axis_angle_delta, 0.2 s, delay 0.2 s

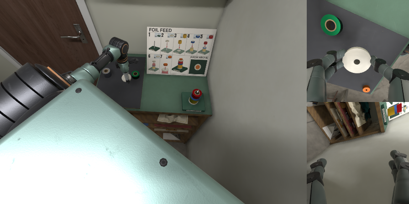R 165 -184 28, 77 36 -52, 57 -2 82, 126, tips 0 -75 146, 12 74 147, -12 74 147. L 435 520 112, 1 0 -100, -58 -81 -1, 46, tips 0 32 145, 12 -31 146, -12 -33 146. Base. Head 39 61. Camera 101 42 822, 37 30 -88, 63 -78 0

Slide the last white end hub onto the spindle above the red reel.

right position: 0.0 0.0 0.0; thumb: 0.0 0.0 0.0
left position: 3.4 -8.8 3.7; rotation: -0.11 0.21 -0.97 1.3; gripper: 3.1; thumb: 0.0 -1.4 -0.3; index: 0.0 0.9 -0.2; middle: 0.0 1.1 -0.2
base: 0.0 0.0 0.0
